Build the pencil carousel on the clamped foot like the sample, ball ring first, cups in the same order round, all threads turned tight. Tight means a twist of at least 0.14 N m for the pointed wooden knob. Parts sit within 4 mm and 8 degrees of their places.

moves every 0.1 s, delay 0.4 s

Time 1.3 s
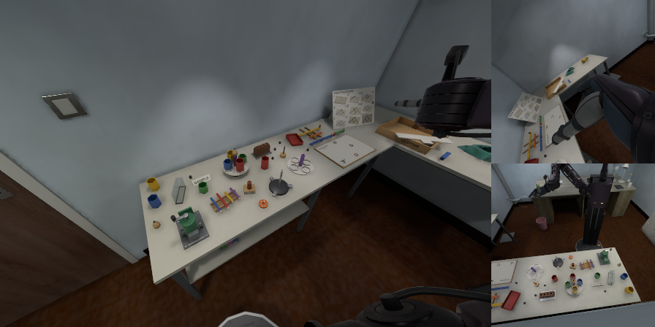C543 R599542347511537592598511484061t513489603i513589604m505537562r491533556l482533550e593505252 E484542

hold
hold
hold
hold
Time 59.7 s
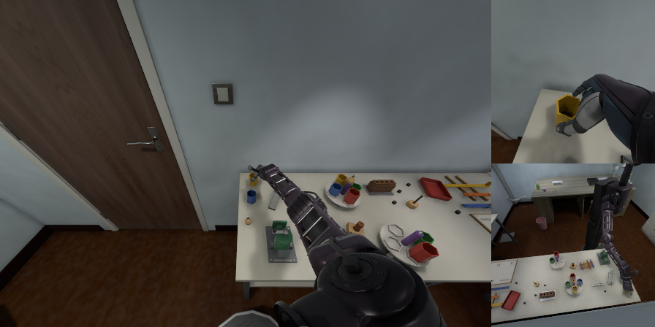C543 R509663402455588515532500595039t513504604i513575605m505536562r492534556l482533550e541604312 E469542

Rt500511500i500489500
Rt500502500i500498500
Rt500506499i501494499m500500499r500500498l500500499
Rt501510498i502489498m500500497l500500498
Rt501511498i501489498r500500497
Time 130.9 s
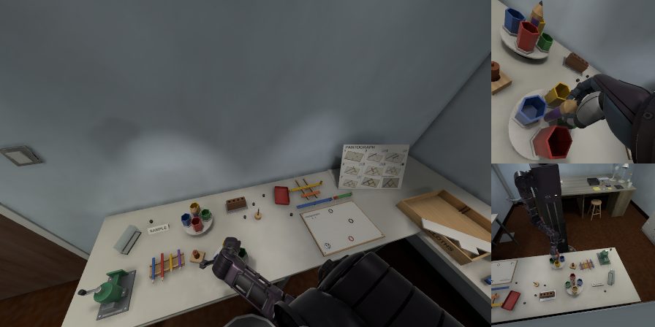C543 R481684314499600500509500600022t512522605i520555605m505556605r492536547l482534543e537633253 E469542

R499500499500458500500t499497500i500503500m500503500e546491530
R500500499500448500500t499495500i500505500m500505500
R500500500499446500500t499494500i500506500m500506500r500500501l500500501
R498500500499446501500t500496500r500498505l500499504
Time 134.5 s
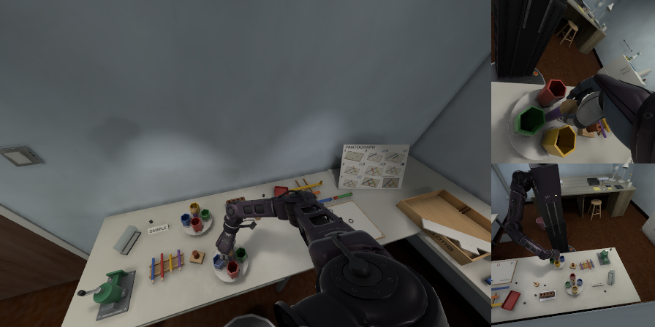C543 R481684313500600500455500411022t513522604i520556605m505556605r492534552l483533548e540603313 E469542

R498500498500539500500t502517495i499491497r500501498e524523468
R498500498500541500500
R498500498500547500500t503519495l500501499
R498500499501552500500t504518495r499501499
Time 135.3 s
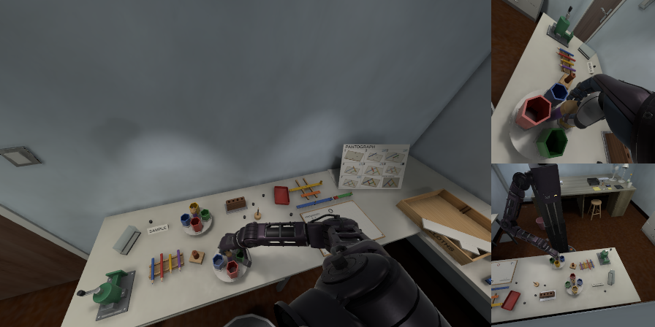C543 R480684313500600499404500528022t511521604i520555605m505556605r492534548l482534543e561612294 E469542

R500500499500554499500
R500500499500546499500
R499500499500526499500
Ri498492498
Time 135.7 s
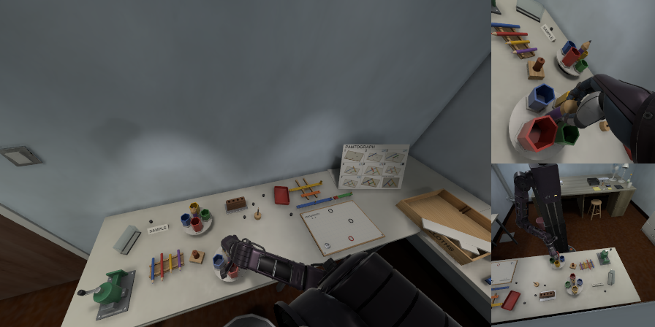C543 R480684314499600500450500587022t512521604i520555605m505556605r491535547l482535543e554628267 E469542

hold
hold
hold
hold
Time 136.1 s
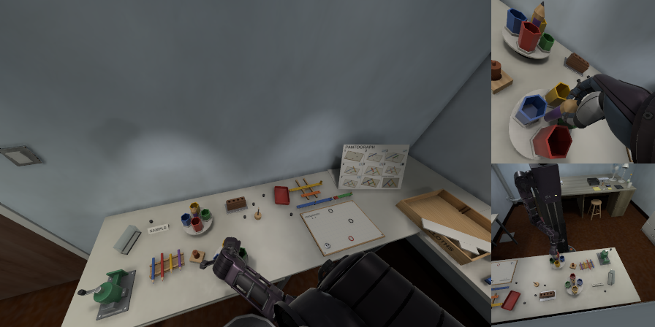C543 R481684314499600500508500600022t513522604i521556605m505557605r492536547l482535543e537633253 E469542

hold
R499499500
hold
Rt501517495
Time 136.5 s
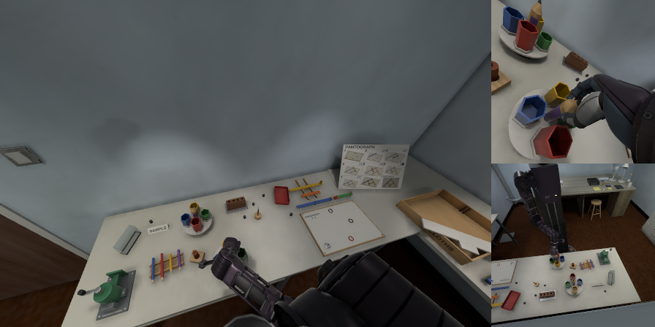C543 R481684314499600500509500600022t514522604i520556605m505557605r492536547l482535543e536633252 E469542

hold
Rt501515496i499493498m500493498
R499500500500499499500t501506498i500497499m500497499
R499500500500496499500t500499500i500501500m500501500
R499499500500479500500t500498500i500503500m500503500
R499500500500459500500t500496500i500505500m500505500e547491530
R500500500500447500500t500495500i500506500m500505500r500500501l500498502
R501500500499442500500t499495500r500498505l500499502
R499500499499442501500t499497500l500498505
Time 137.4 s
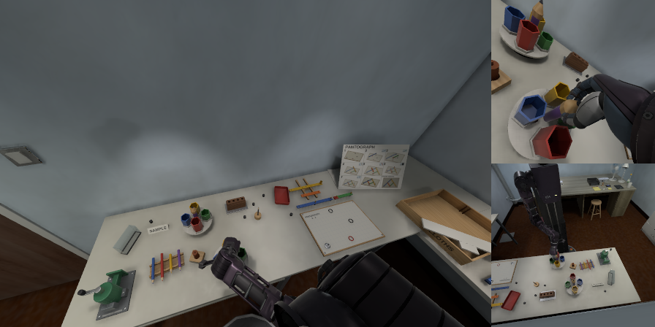C543 R481684314500600500507500600024t514521604i520556605m505557605r492536547l482535543e536633253 E469542

R499500499499443501500t499500500r500499503l500500503
R499500499499447500500r500500502l500500502
R501500500499452500500r500500502l500500501
R502500500499456500500l500500501
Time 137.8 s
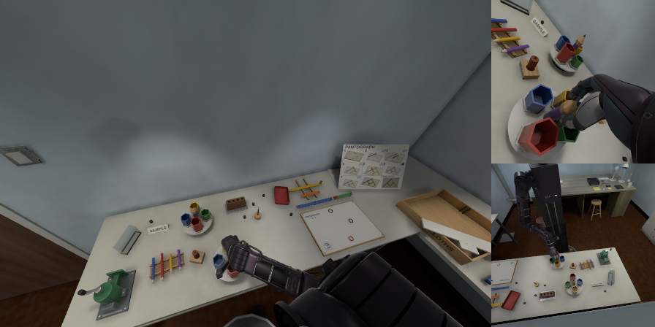C543 R480684314501600501451500587033t514516604i520562605m505562605r492536548l482534544e555627270 E469542

R502500501499459500500r500500502l500500501
R502499502500461500500r500500502l501500501
R500499501500459500500l501499502
R499499499499451500500
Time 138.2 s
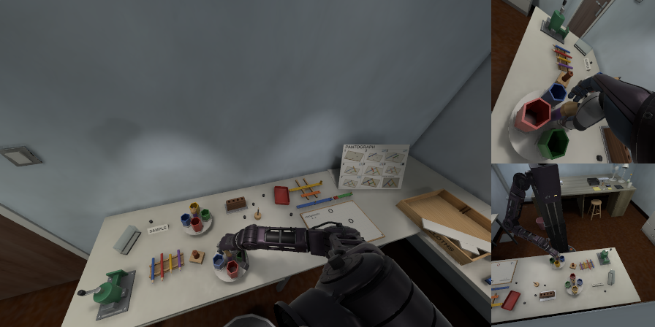C543 R480684313500600500402500518035t513515604i520563605m505563605r492534553l481534548e561611296 E469542

R498499499499445500500
R498498499499443501500
R498498500500452500500
R499499500500473500500
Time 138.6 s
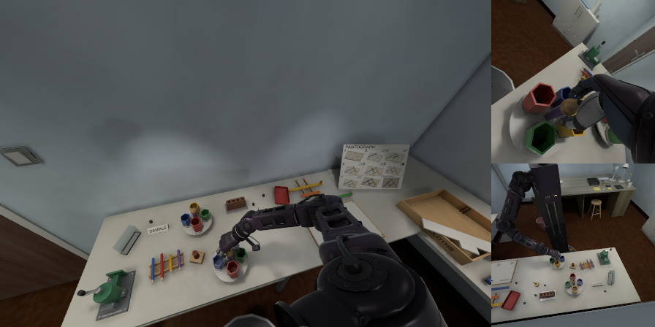C543 R481684314501600501405501468035t513516604i520563605m505563605r492534555l482533549e553602310 E469542

hold
hold
hold
hold
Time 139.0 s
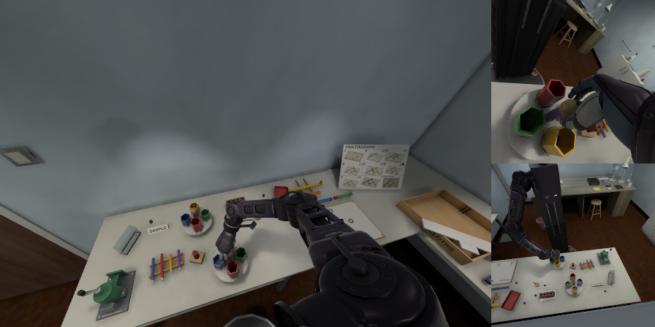C543 R481684314499600500461500408035t513516604i520563605m505563605r492534555l482533550e537604313 E469542

R499500499500501499500t500504500i500497500m500497500
R499500499500502499500t500507500i500493500m500494500
R500500499500503500500t500507499i499497500m500497499r500500499l500500499
R500500498501504500500t500503500i500497500m500496500r499500500l500501500
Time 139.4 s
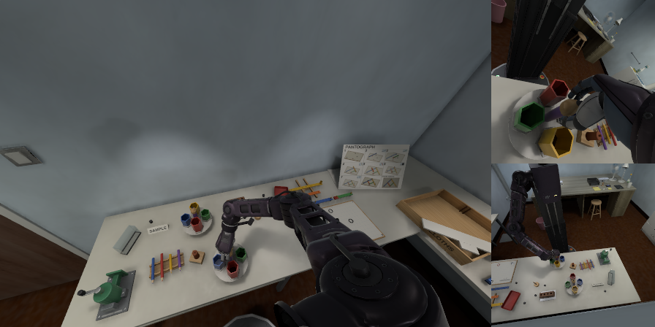C543 R481684314499600500469499405035t513516604i520563605m505563605r492534555l482533550e534604313 E469542

R500499498501504500500t500499500i500501500m500496500
R500499499500506500500l500500501
R499500499500521500500t501505499i500498500m500499500r501500500e517498499
R500500499500537500500t501511497i499495499m500497498r501500498l500500498
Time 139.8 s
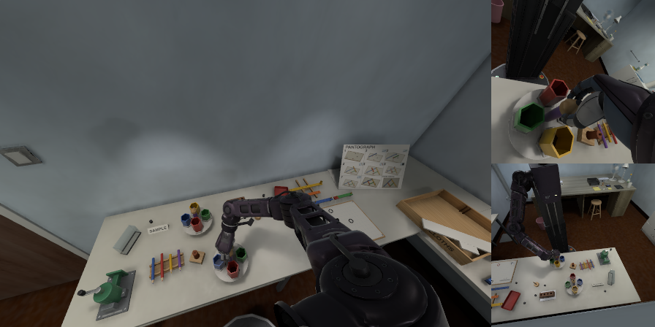C543 R481684314500600499466500406026t513521604i520559605m505559605r492534555l482533550e535604313 E469542

R501500499500545500500t501512497i499494499m500497498l501500498
R501500498500546500500t503514497i499494499m500495498r500500497
R500499498500545500500t504515496i499493498m500494498l501501498
R499499497500544500500t504517495i499491497m500492497r500500498l501500498e526499490
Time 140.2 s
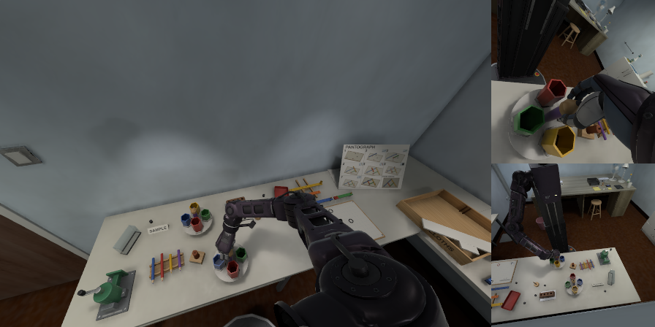C543 R481684314500600500452500412025t512520604i520559605m505556605r491534556l482533550e539604313 E469542

R499500497500542501500t506519494i498490497m499490496r500500498e525511479
R498499497500541501500t508521493i498490497r500500498l500500498
R498499498501538501500t511521493i498491498r500500498l500500498
R498499500501531500500t513521493r500500498
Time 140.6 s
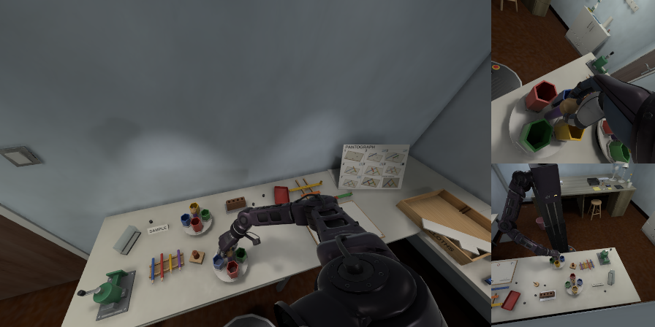C543 R481684314501600500412501452022t510523604i520558605m505557605r492534553l482533548e552603310 E469542

R499499500501523500500t515522493r500500498l500500498
R499500499500498500500
Rt514520493i498489496m500494498r500501499l500501499
hold
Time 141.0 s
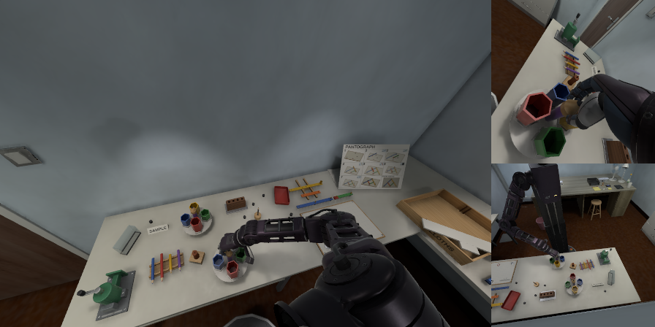C543 R480684313500600499401500515020t505523603i520556604m505557604r492534550l482533545e561610299 E469542

Rm501496499r499501499l500501499
hold
R499499498500500500500
hold
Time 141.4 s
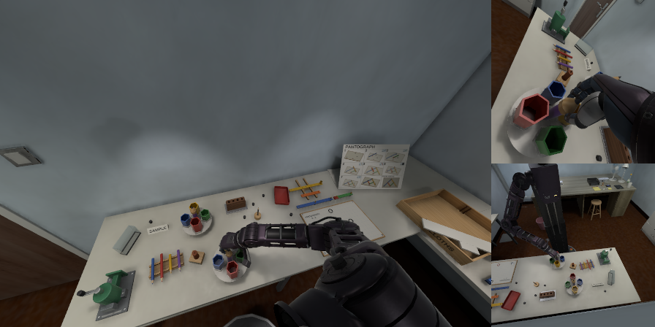C543 R481684314500600500403500523018t509524604i520558605m504553603r492534548l482534544e561611296 E469542

Rt511520492i498487496r500501499
hold
R499499499500500500500
hold
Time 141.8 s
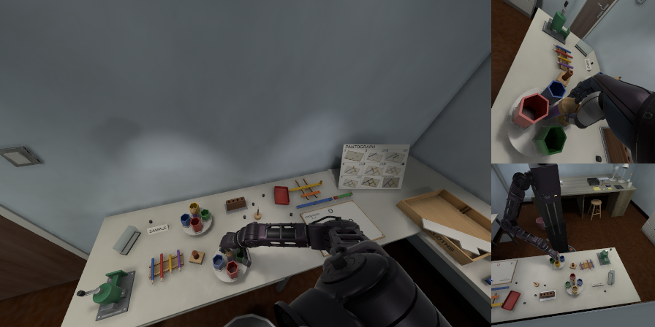C543 R481684314500600500403500523018t510525604i520558605m505553604r491535548l482535543e562611296 E469542

R499499498
hold
hold
R499499499
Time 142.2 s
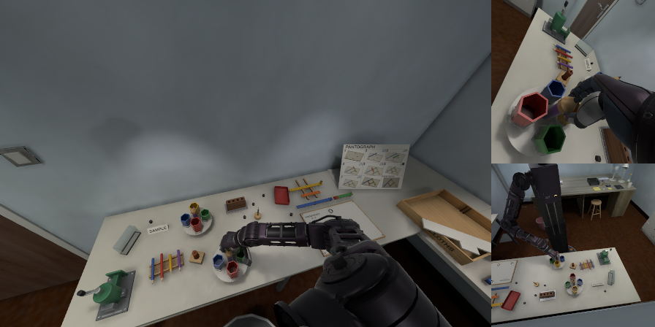C543 R481684315500600500403500523018t511525603i520558605m505552603r491535547l482535543e562611296 E469542

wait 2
R499499498t508518493i498485496m499499499r500501500
R498499497t505512497i499490498m500499500
R497499494t501503499i500498499m500499500r500500499
R496500492t500499500i500501500m501502500r500499500
R496500492t501497500i500504500m500504500
Rt502493500i500507500m500509500r500500501l500500501
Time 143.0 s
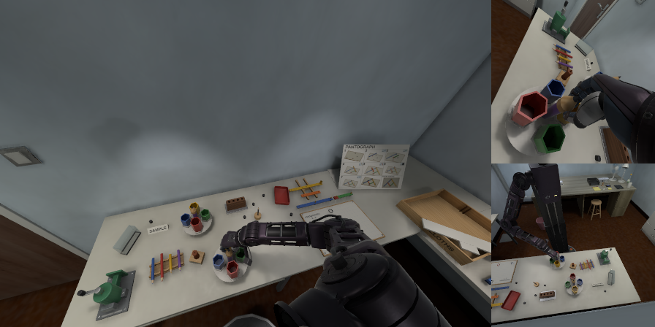C543 R482684315500600500403500523017t513526603i520559605m505551603r491535547l482535543e562610297 E469542

Rt504493500i500507500m500510501r500500501
Rt502493500i500501500m501510501r500499505l500499504
Rt500497500m500505501r500499504l500499503
Rt499499501m500501501r500499506l501499505
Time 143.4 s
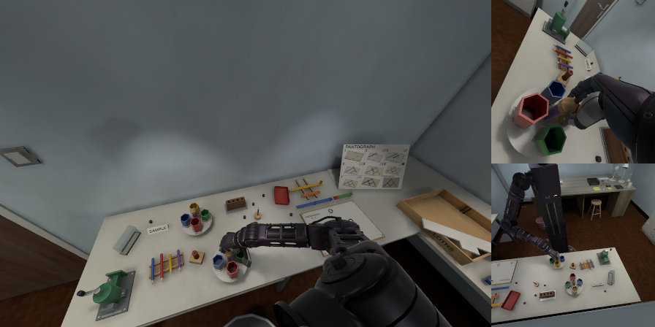C543 R481684314500600500403500523023t510522604i520560605m505554604r492535547l482535543e562611296 E469542

hold
Rr500500503l501499503
Rr500500502
Rl500500501
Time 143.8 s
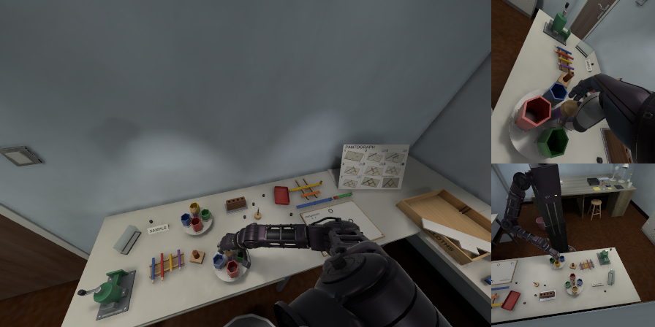C543 R481684314500600500403500523038t513515604i520565605m505565605r492534550l482534545e562611296 E469542

R499496499500499500500
R499486499500495500500
R499475500499491500500
R501466501497487500500
R503464502494486500500
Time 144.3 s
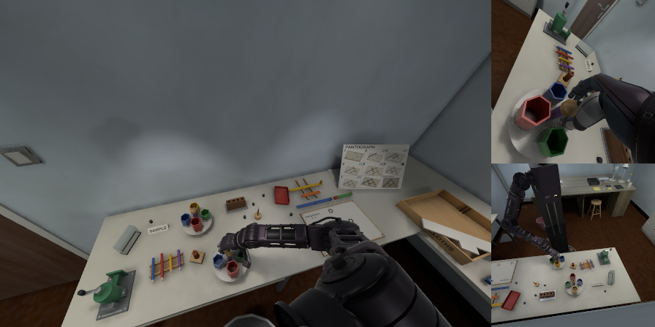C543 R481684314500600500403500523037t512514605i520564605m505564605r492534555l482533550e562611296 E469542

R505470504489488500500
R507479506484490499500
R507483508482491499500
R506484508484492500500
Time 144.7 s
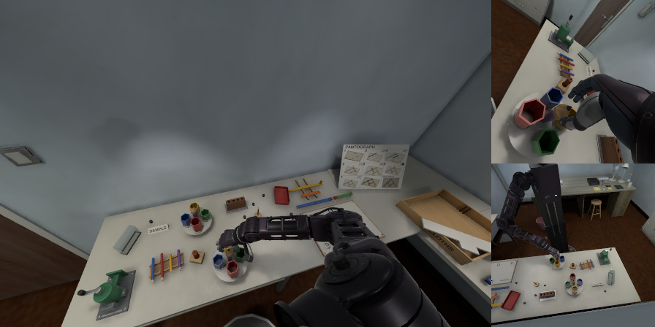C543 R481677314500600499401500514037t512514605i520564605m505564605r492534556l482533550e564605302 E469542

R505486505487494501500
R503490502491496501500
R501495500495498500500
hold
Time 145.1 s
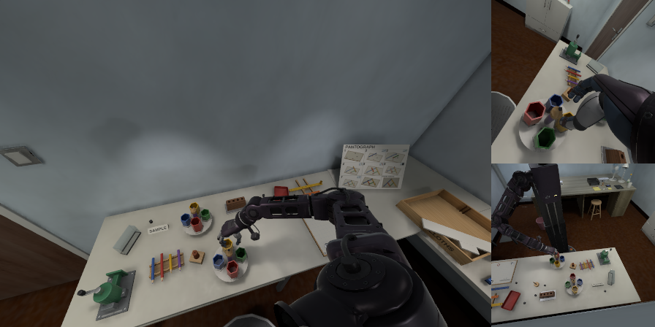C543 R484665315502598482400502497037t512514605i520564605m505564605r492534556l482533550e563595310 E469542

hold
hold
hold
hold
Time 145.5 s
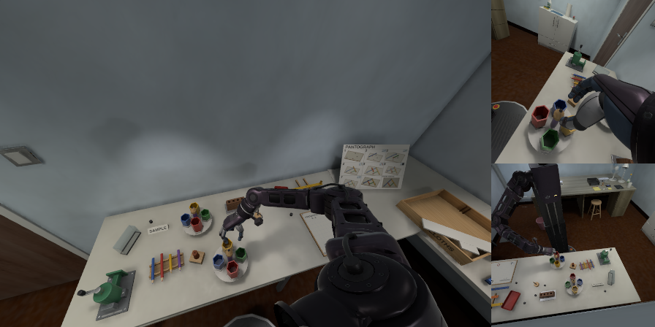C543 R486660317503594466401499489037t512514605i520564605m505564605r492534556l482533550e562594311 E469542

hold
hold
hold
hold
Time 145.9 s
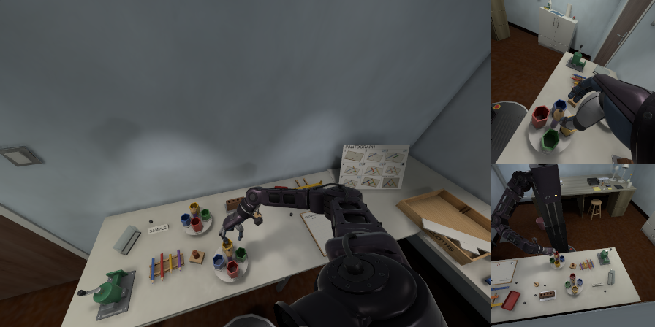C543 R486660317504594466401500489037t512514605i520564605m505564605r492534556l482533550e562594311 E469542

hold
hold
hold
hold
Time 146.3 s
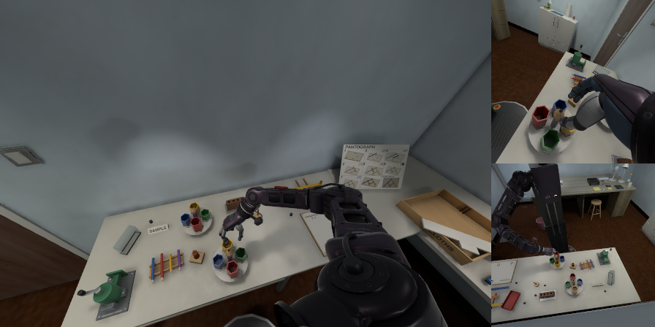C543 R486660317504594466401500489037t512514605i520564605m505564605r492534556l482533550e562594312 E469542

done
